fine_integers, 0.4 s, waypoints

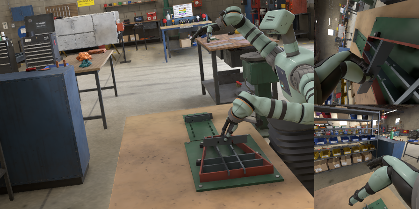R 503 -42 431, 54 51 -67, 75 -66 10, 81, tips 13 -10 103, 18 89 104, 3 90 105. L 466 455 92, 45 1 -89, -7 100 -3, 1, tips 13 -33 104, 19 -46 106, 4 -47 105. Base. Camera 587 1933 646, 8 -96 -25, -99 -5 -13
50315,-4169,43130,-24026,-11556,-11299,8060,1263,-1034,10330,1783,8898,10428,339,8962,10529,46564,45460,9183,-1022,26691,-144,97,1301,-3296,10432,1863,-4595,10561,370,-4711,10482,0,0,0

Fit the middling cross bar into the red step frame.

50301,-4213,43134,-24024,-11549,-11316,8060,1258,-1031,10331,1785,8896,10429,337,8960,10529,46230,47124,8231,-1017,26693,-156,0,1476,-4941,9729,1704,-3460,10077,396,-4217,10241,7,8,4
